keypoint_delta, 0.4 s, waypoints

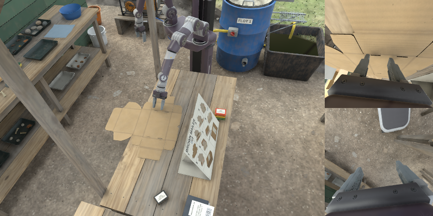R -279 1123 1773, -3 100 -2, 61 0 -79, 94. L -134 1255 1074, -22 83 -51, 91 0 -41, 52. Base. Camera 1288, -6 76 65, 100 8 0

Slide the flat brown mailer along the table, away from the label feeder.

R500500500 L474515442500499498500499498 B500500500
